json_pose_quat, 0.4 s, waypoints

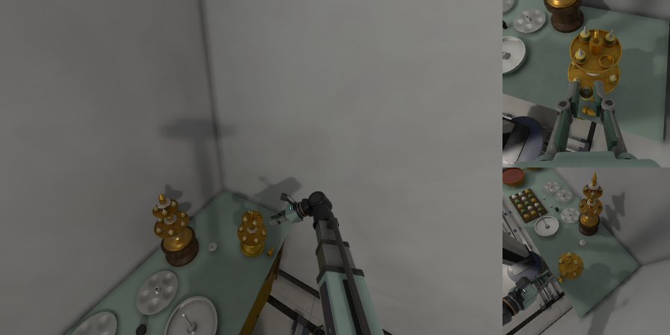R 520 396 278, -24 72 -65, 95 32 0, 19. Base. Camera 31 216 909, 71 43 -56, 52 -85 0
{"arm": {"position": [0.520, 0.396, 0.278], "rotation": [0.342, -0.530, -0.736, -0.245], "gripper": 0.019}, "base": [0.000, 0.000, 0.000]}

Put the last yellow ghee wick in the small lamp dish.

{"arm": {"position": [0.536, 0.472, 0.281], "rotation": [0.360, -0.476, -0.772, -0.219], "gripper": 0.015}}
